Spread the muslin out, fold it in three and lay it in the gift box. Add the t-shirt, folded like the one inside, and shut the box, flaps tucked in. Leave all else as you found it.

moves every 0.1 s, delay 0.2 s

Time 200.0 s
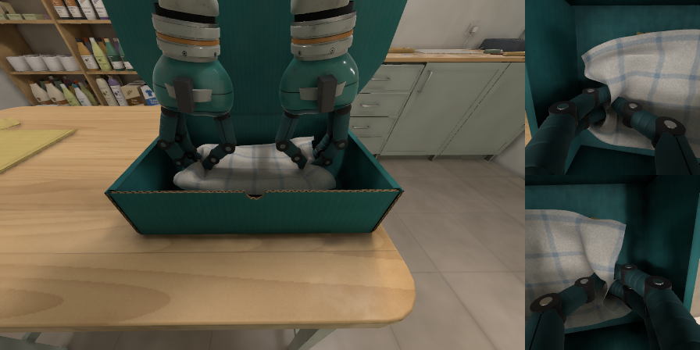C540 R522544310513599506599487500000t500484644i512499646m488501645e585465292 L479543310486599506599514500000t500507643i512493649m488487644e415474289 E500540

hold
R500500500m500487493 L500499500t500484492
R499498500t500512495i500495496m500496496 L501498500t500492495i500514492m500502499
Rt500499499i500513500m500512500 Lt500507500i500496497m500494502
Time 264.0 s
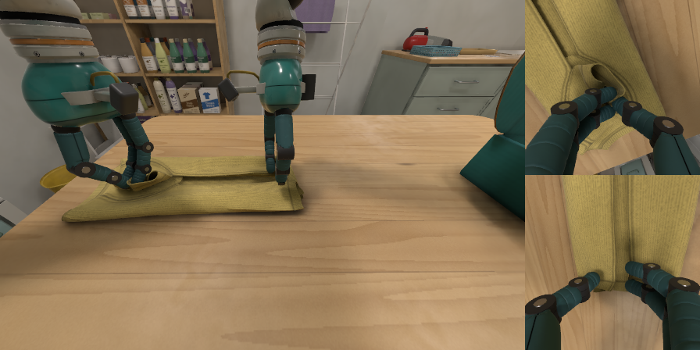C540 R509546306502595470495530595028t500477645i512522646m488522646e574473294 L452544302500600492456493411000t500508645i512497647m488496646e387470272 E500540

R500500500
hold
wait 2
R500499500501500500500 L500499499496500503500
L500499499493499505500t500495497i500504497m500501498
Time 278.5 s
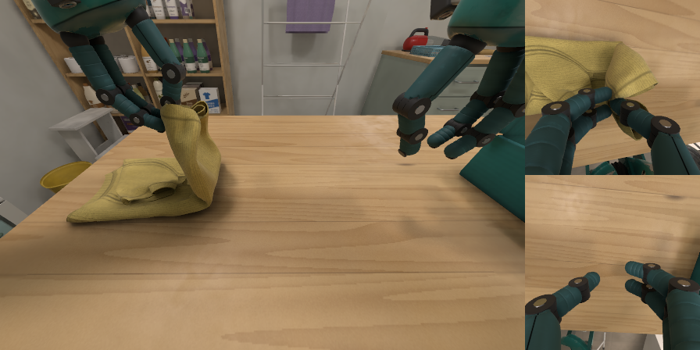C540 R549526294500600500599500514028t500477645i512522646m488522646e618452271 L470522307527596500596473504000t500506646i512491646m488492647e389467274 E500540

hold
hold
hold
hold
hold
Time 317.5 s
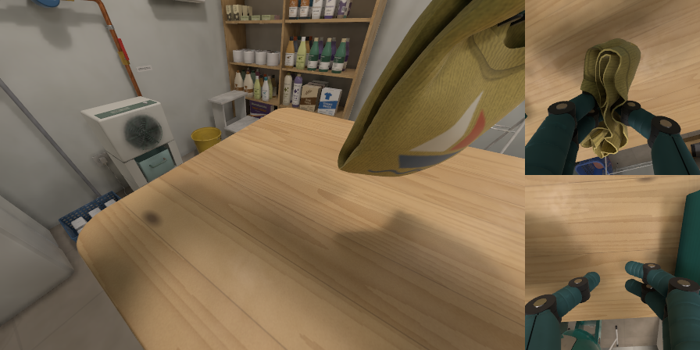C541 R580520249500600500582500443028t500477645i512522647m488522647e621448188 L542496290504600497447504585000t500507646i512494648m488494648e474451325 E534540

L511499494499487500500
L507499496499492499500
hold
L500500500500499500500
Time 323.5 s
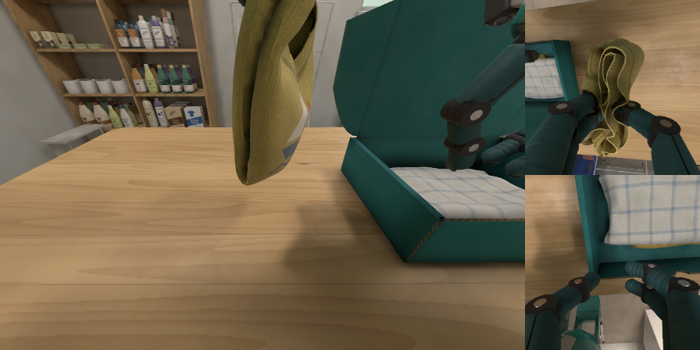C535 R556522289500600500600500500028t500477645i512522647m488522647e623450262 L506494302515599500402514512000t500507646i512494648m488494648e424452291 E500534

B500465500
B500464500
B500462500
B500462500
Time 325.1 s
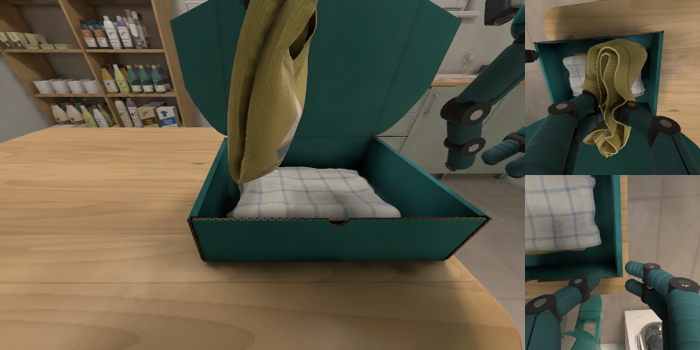C535 R556522289500600500600500500028t500477645i512522647m488522647e623450262 L506494302514599500402514512000t500507646i512494648m488494648e423452291 E500534

B500477500
B500480500
B500482500
B500485500
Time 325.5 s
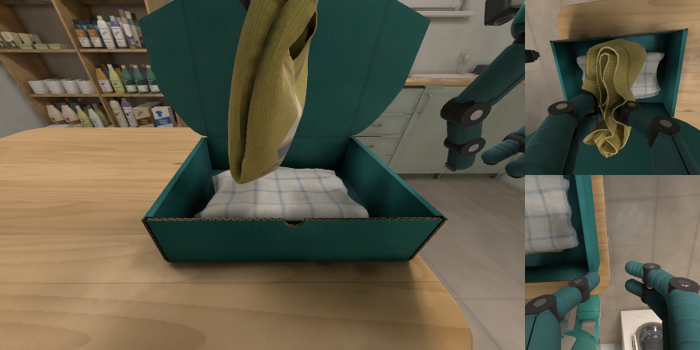C535 R556522289500600500600500500028t500477645i512522647m488522647e623450262 L506494302514599500402514512000t500507646i512494648m488494648e424452291 E500534

B500489500
B500492499
B500495500
hold
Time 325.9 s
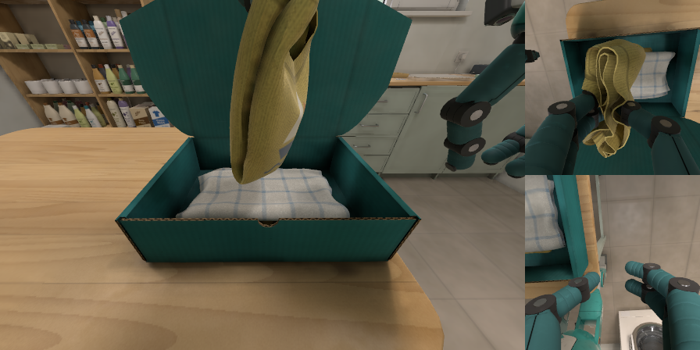C535 R556522289500600500600500500028t500477645i512522647m488522647e624450262 L506494302514599500402514512000t500507646i512494648m488494648e424452291 E500534

hold
hold
hold
hold
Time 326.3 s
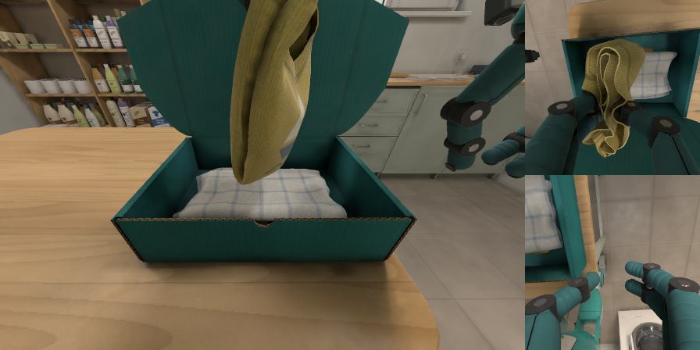C535 R556522289500600500600500500028t500477645i512522647m488522647e625450262 L506494302515599500402514512000t500507646i512494648m488494648e425452291 E500534

hold
hold
hold
hold
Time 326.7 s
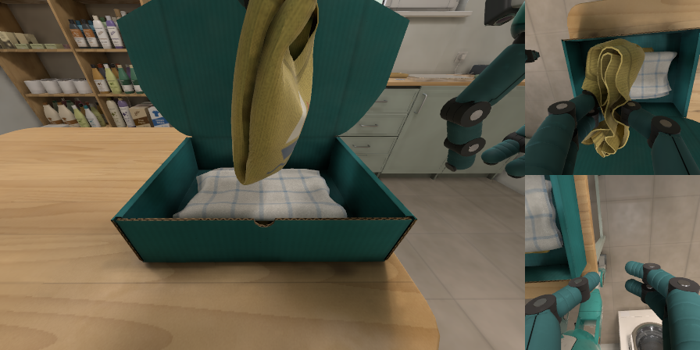C535 R556522289500600500600500500028t500477645i512522647m488522647e625450262 L506494302515599500402514512000t500507646i512494648m488494648e425452291 E500534

hold
hold
hold
hold
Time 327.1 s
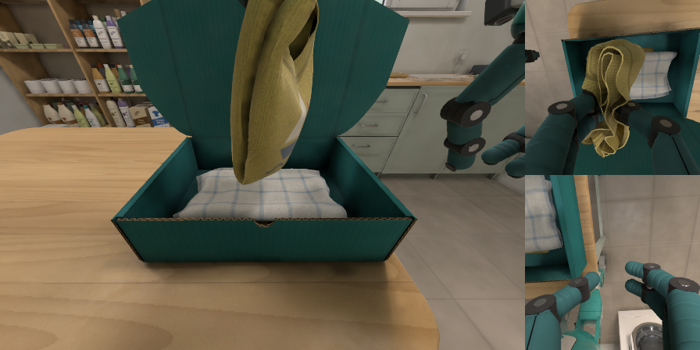C535 R556522289500600500600500500028t500477645i512522647m488522647e625450262 L506494302515599500402514512000t500507646i512494648m488494648e425452291 E500534

hold
hold
hold
hold
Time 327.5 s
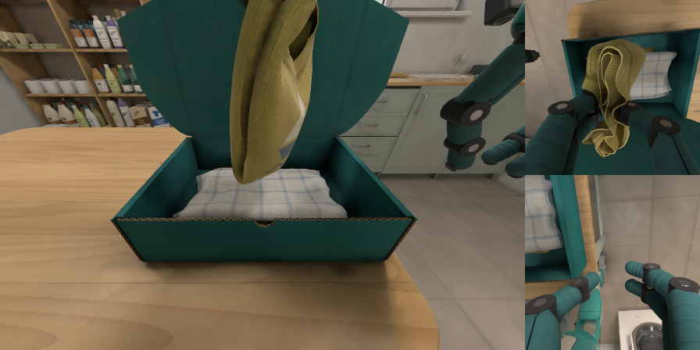C535 R556522289500600500600500500028t500477645i512522647m488522647e625450262 L506494302515599500402514512000t500507646i512494648m488494648e425452291 E500534

hold
hold
hold
hold
L505501502
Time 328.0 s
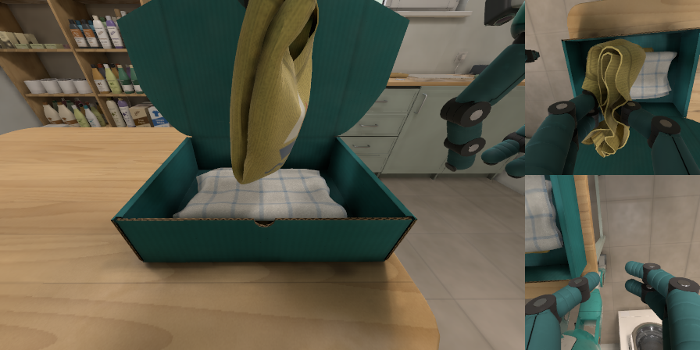C535 R556522289500600500600500500028t500477645i512522647m488522647e625450262 L506494302515599500402514512000t500507646i512494648m488494648e425452291 E500534

L511503504500500499500
L516506506500499498500
L519509508500499497500
L520511507500499497500
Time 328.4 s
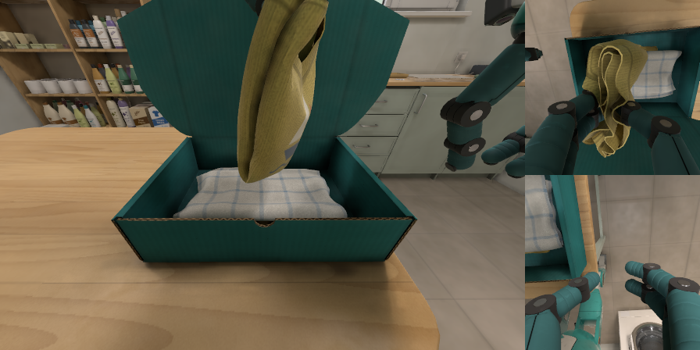C535 R556522289500600500600500500028t500477645i512522647m488522647e625450262 L509495304515599500402515512000t500507646i512494648m488494648e427452292 E500534

L519512506500499496500
L518514505500499496500
L516516505500499496500
L515517504500499497500
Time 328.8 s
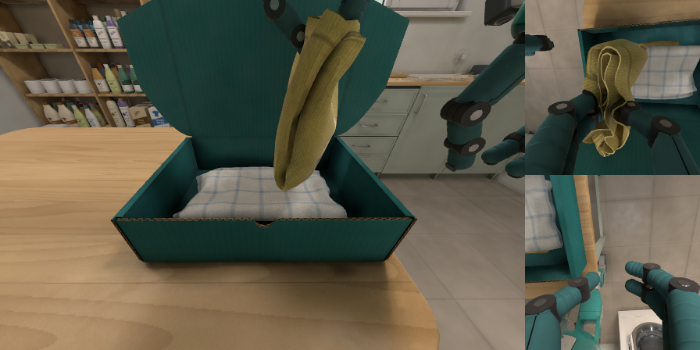C535 R556522289500600500600500500028t500477645i512522647m488522647e625450262 L518500306520598500403520510000t500507646i512494648m488494648e433455293 E500534

L514518503500499497500
L510514502500499497500
L505509501500499498500
L502504501
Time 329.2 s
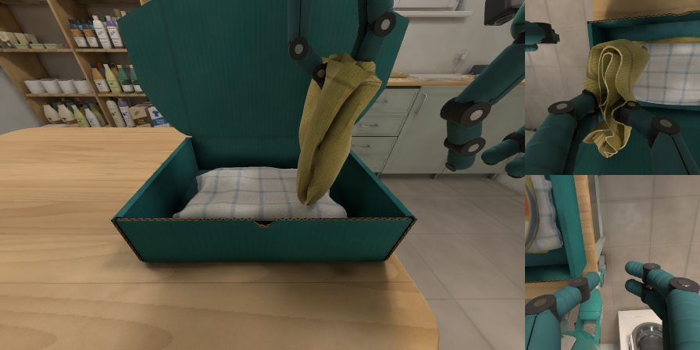C535 R556522289500600500600500500028t500477645i512522647m488522647e625450262 L524506308524597500403524509000t500507646i512494648m488494648e437461294 E500534

hold
L500500500
hold
hold
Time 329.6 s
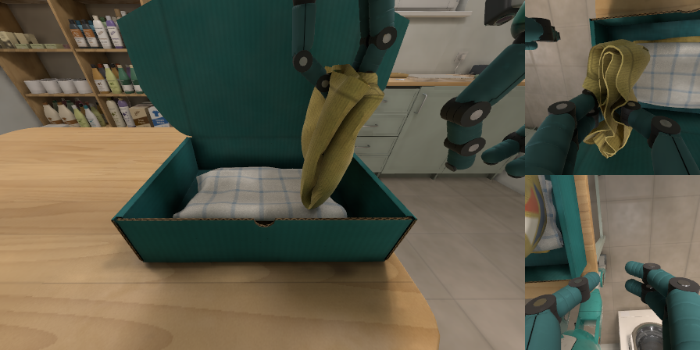C535 R556522289500600500600500500028t500477645i512522647m488522647e625450262 L525509308526597500404526508000t500507646i512494648m488494648e437462294 E500534

hold
hold
hold
hold
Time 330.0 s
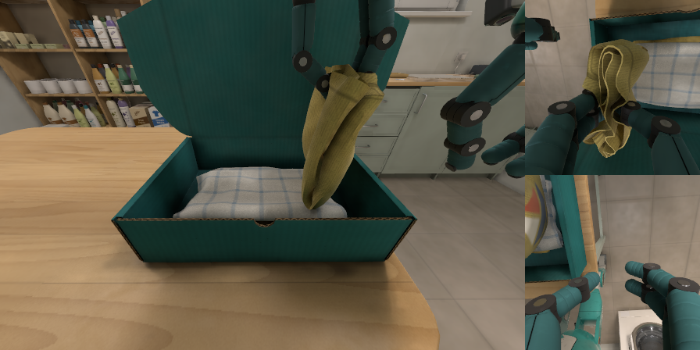C535 R556522289500600500600500500028t500477645i512522647m488522647e625450262 L525509308526597500404526508000t500507646i512494648m488494648e437462294 E500534

hold
hold
L500503500499498497500
L501507499499496494500e488500499
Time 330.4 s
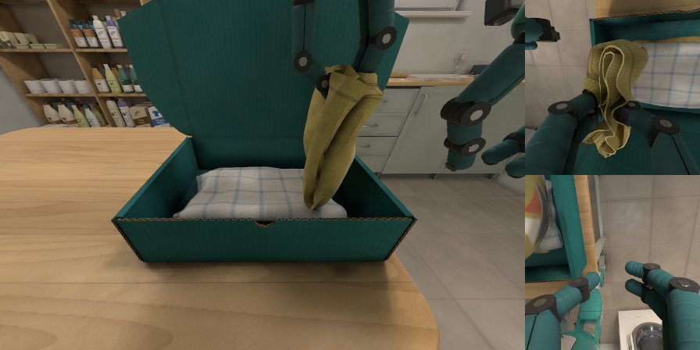C535 R556522289500600500600500500028t500477645i512522647m488522647e625450262 L525509308526597500404526508000t500507646i512494648m488494648e437462294 E500534

L500509499498495492500e483470496
L497508500498494490500e481449493
L492506502498494490500e481458491
L486506501498497493500e479484493
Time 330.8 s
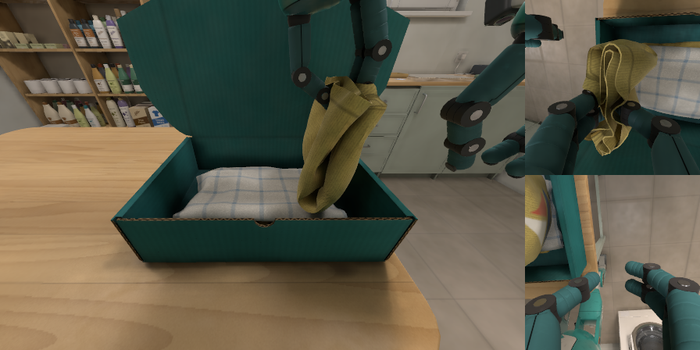C535 R556522289500600500600500500028t500477645i512522647m488522647e625450262 L525512308534594500406534502000t500507646i512494648m488494648e433458293 E500534

L483501501499499495500
L481503500499499496500
L482502500500500496500
L482502500500500496500
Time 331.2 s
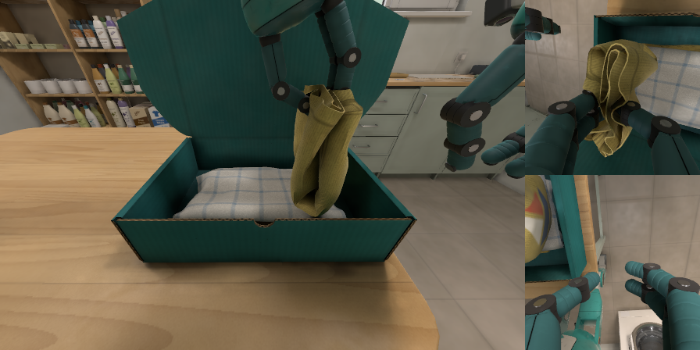C535 R556522289500600500600500500028t500477645i512522647m488522647e625450262 L520514308544590500410544497000t500507646i512494648m488494648e424448290 E500534

L482504500500500496500
L482506500500500496500
L482508500500501495500
L483509500500501495500
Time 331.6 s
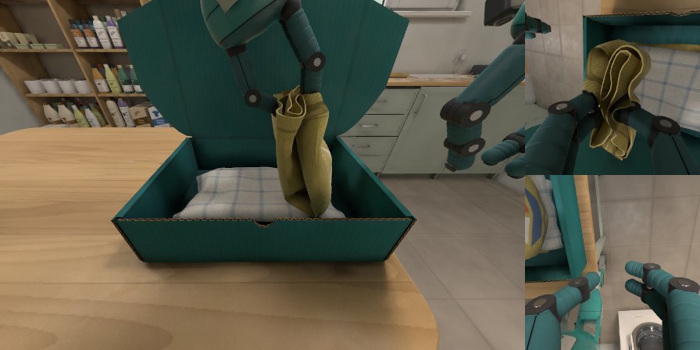C535 R556522289500600500600500500028t500477645i512522647m488522647e625450262 L513515308548588500413548497000t500507646i512494648m488494648e414451287 E500534

L484509500500501494500
L485510500501501494500
L485511500501500495500
L485512500500500495500
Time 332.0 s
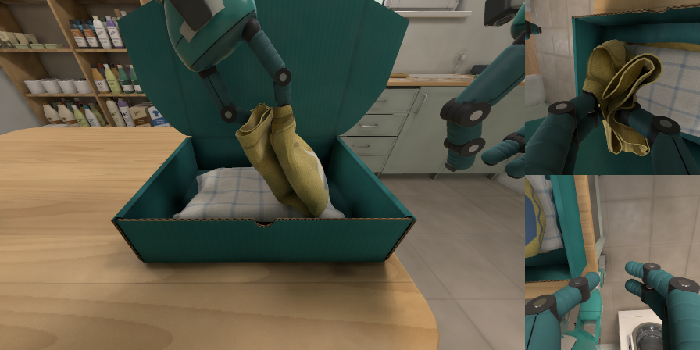C535 R556522289500600500600500500028t500477645i512522647m488522647e625450262 L505519308556583500417556498000t500507646i512494648m488494648e404455283 E500534

L486513500500501494500
L487514500500501494500
L487514500501501495500
L488514500501501495500
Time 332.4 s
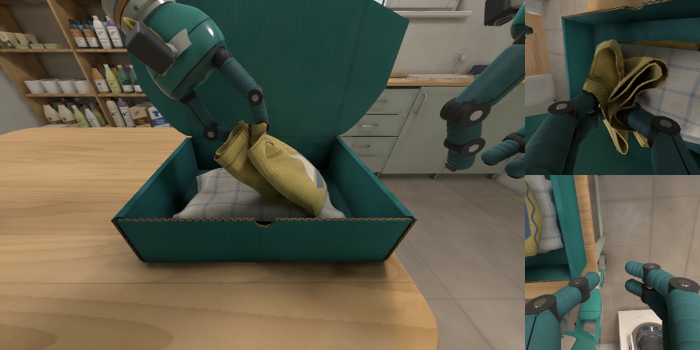C535 R556522289500600500600500500028t500477645i512522647m488522647e625450262 L499524308563578500422563499000t500507646i512494648m488494648e396461279 E500534

L489515500500500495500
L490517500500500496500
L491517499500500497500
L492516500500500497500
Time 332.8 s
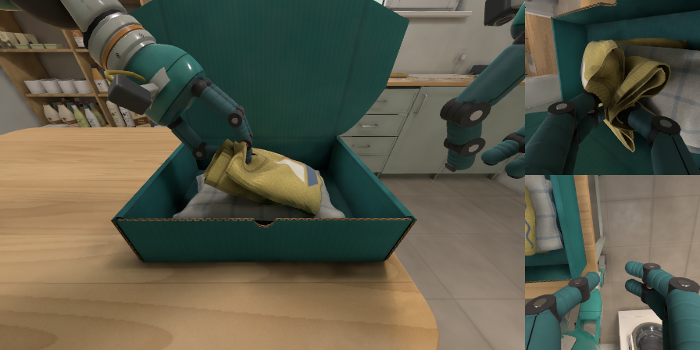C535 R556522289500600500600500500028t500477645i512522647m488522647e625450262 L494530308569573500427569500000t500507646i512494648m488494648e391468275 E500534

L493515500500500497500
L495511500500500498500
L497507500
hold
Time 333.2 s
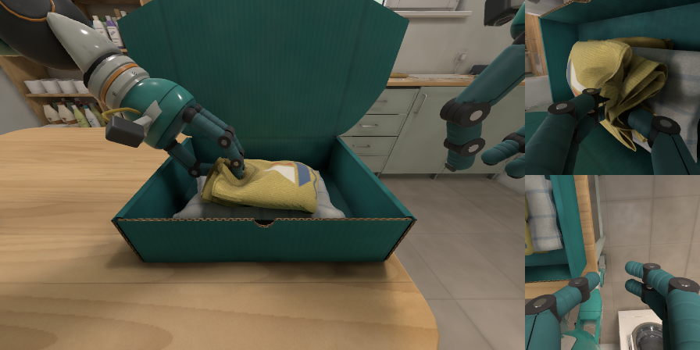C535 R556522289500600500600500500028t500477645i512522647m488522647e625450262 L491537308572570500430572500000t500507646i512494648m488494648e388473272 E500534

hold
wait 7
Lt500504499i500496500m500496500
hold
Lt500504499
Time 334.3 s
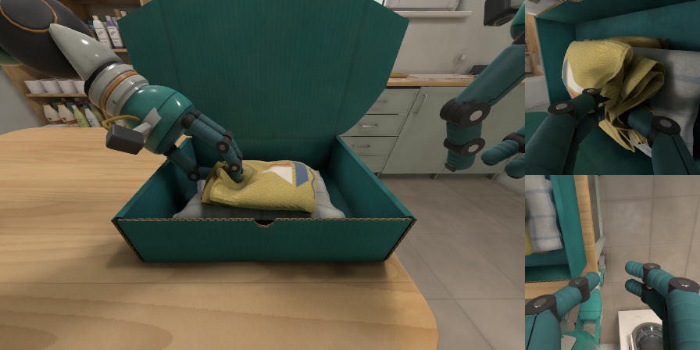C535 R556522289500600500600500500028t500477645i512522647m488522647e625450262 L490538308572570500430572500000t500507646i512494648m488494648e387475271 E500534

Lt500503500i500496500m500496500
Lm500496499
Li500496499
Lm500496499
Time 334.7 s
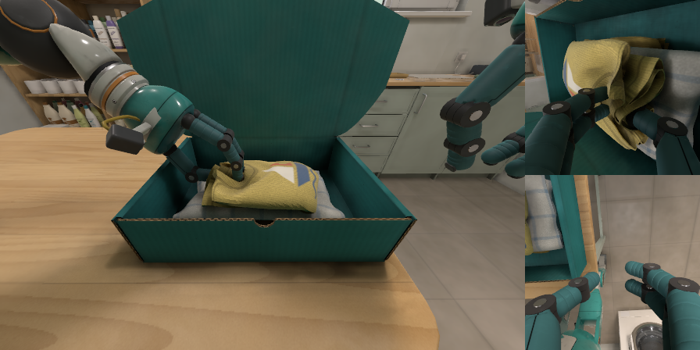C535 R556522289500600500600500500028t500477645i512522647m488522647e625450262 L490538308572570500430572500005t500512645i512490648m488490648e387475271 E500534

Li500496499
Lm500496499
Li500496500m500496500
Li500495500m500495500
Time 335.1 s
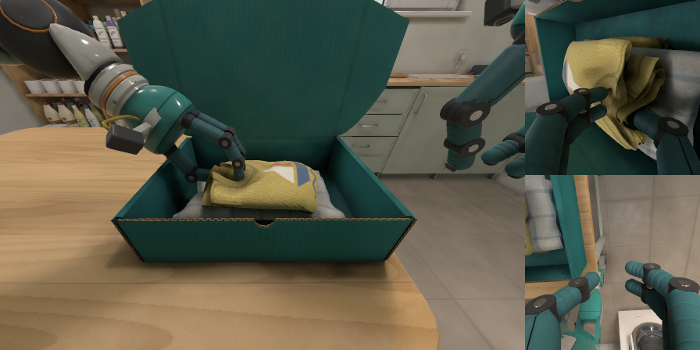C535 R556522289500600500600500500028t500477645i512522647m488522647e625450262 L490538308572570500430572500010t500512646i512486647m488486647e387475271 E500534

Li500495500m500494501
Li500495501m500494501
L500500500500500504500i500494501m500494501
L498500500500500508500i500494500m500495500
